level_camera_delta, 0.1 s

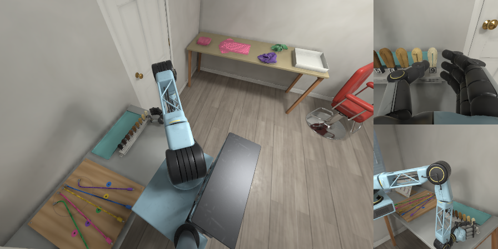R -319 905 736, -92 5 40, 40 5 92, 27, tips 0 -27 176, 30 23 178, 0 24 178, -30 23 178. Base. Camera 968, 0 82 57, 100 0 0

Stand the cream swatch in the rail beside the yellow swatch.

R525486496495499485502t500499499i500504500m500503500r500503500 B500500500
